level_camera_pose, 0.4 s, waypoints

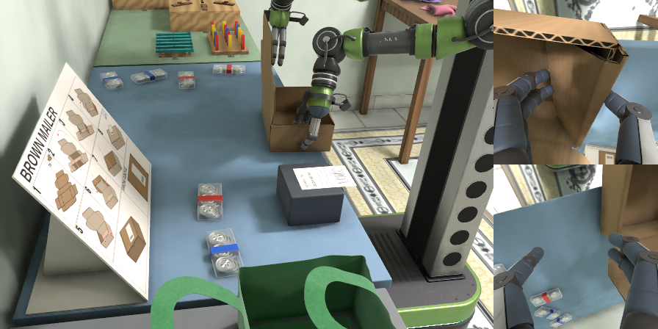R 96 486 1359, -7 98 -21, 4 -21 -98, 90, tips 0 -54 145, 12 52 147, -12 53 147. L 156 585 1046, -25 97 7, 6 9 -99, 52, tips 0 29 144, 12 -43 147, -12 -38 146. Base. Camera 1416, 1 54 84, 100 -2 0
R524622590493598479504479402090t500500500i500500500m500500500 L539646511475597507506509401052t500500500i500500500m500500500 B500500500

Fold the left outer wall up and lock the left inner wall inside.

R509627616487599489498489401090 L539647510476597498506500400040t500494500i500506500m500506500
